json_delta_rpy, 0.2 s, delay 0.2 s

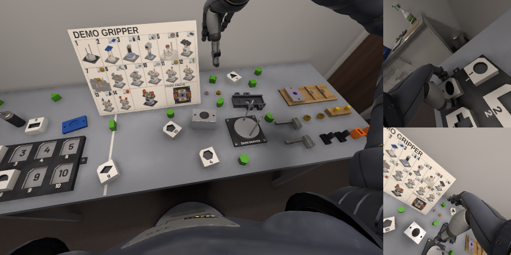R 495 -119 286, 0 0 -100, 100 0 0, 96, tips 15 -12 123, 21 106 124, 4 106 125, -13 107 122, -28 104 102. L 326 698 33, -1 0 -100, 0 -100 0, 54, tips 15 -12 124, 24 -81 125, 6 -81 125, -10 -43 56, -22 -41 51. Base. Camera 119 -11 504, 54 -8 -84, -15 -99 0

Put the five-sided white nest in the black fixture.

{"left": {"position": {"x": 3.9, "y": -18.0, "z": 23.6}, "rotation": {"roll": 0.0, "pitch": 0.0, "yaw": -3.6}, "grip": 0.69, "ring": {"ring_x": 0.1, "ring_y": -0.4, "ring_z": 2.4}, "little": {"little_x": -0.5, "little_y": -0.4, "little_z": 1.2}}}
